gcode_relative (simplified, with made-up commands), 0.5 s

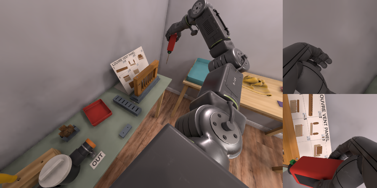R 459 -679 1223, 29 -47 -84, 83 56 -2, 35, tips 16 14 105, 15 62 105, 2 61 105, -11 60 102, -23 60 92. L 517 347 1214, 14 -1 -99, -99 9 -14, 63, tips 13 -2 104, 18 -77 105, 4 -77 105, -11 -77 102, -23 -76 91. Base. Head -44 47. Camera 110 -57 1438, 49 -47 -74, -70 -72 0

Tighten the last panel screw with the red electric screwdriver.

T1 G91 G1 X23.5 Y104.8 Z0.2 A-0.3 B0.3 C13.3 S20.2
T1 M100 (thumb) -4.8 0.4 -0.9
